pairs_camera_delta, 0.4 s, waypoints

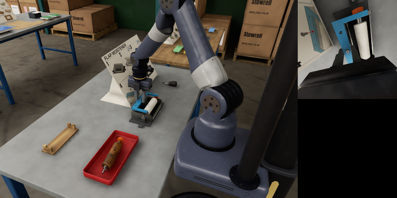R -43 1 1131, 0 84 55, 93 21 -30, 26. Base. Camera 684, 1 -84 -54

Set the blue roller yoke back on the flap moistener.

position x=+0 y=+7 z=+7 rotation rx=-0.5 ry=-0.1 rz=+0.0 grip=-26 | base forward=+0 left=+0 turn_left=+0.1
